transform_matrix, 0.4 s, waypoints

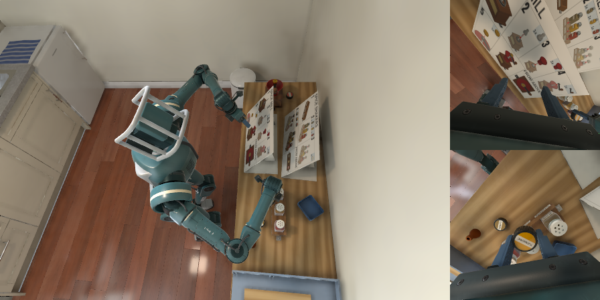R 464 -228 967, 0 -1 -100, 68 73 0, 45. L 419 160 1103, 42 -7 -90, 41 -87 27, 70. Base. Camera 296 -589 2192, 0 49 -87, 98 -18 -10
right matrix: -0.731 0.682 -0.001 0.464 0.682 0.731 -0.005 -0.228 -0.003 -0.004 -1.000 0.967; gripper: 0.045
left matrix: 0.805 0.414 0.424 0.419 0.486 -0.871 -0.074 0.160 0.339 0.266 -0.902 1.103; gripper: 0.070
base: 0.000 0.000 0.000

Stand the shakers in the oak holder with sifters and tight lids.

right matrix: -1.000 -0.018 0.003 0.523 -0.018 1.000 -0.012 -0.244 -0.003 -0.012 -1.000 0.974; gripper: 0.035
left matrix: 0.806 0.414 0.424 0.419 0.486 -0.871 -0.075 0.160 0.338 0.266 -0.903 1.103
